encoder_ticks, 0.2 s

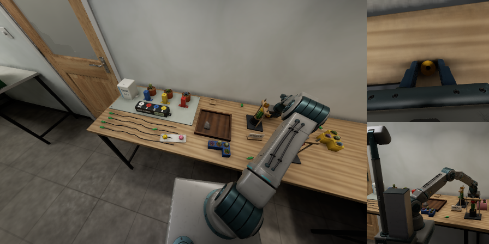R joints 38 60 6 63 10 35 -34, 694 -395 17, 41 -6 -91, -17 -99 -1, 38. Torso joints 525. Base. Camera 0 159 682, 64 8 -77, 12 -99 0
2483,2736,2119,2765,2163,2445,1666,38,525,0,0,2048

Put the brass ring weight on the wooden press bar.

2483,2736,2119,2765,2163,2445,1667,22,525,0,0,2048
